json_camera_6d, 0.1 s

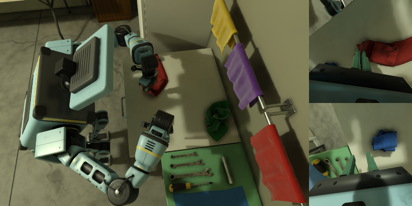R 39 165 1024, 1 46 89, -8 -89 45, 33. L -39 -82 1185, -7 54 84, 55 -68 48, 4. Base. Camera 1212, -1 -45 -90
{"right": {"position": [0.039, 0.165, 1.024], "rotation": [-0.996, 0.080, -0.029, -0.084, -0.887, 0.455], "gripper": 0.033}, "left": {"position": [-0.039, -0.082, 1.185], "rotation": [-0.830, -0.497, 0.253, 0.553, -0.678, 0.484], "gripper": 0.004}, "base": [0.000, 0.000, 0.000]}

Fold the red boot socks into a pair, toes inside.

{"right": {"position": [0.039, 0.165, 1.024], "rotation": [-0.996, 0.080, -0.029, -0.084, -0.887, 0.455], "gripper": 0.033}, "left": {"position": [-0.031, -0.098, 1.181], "rotation": [-0.844, -0.477, 0.244, 0.529, -0.666, 0.526], "gripper": 0.006}, "base": [0.000, 0.000, 0.000]}
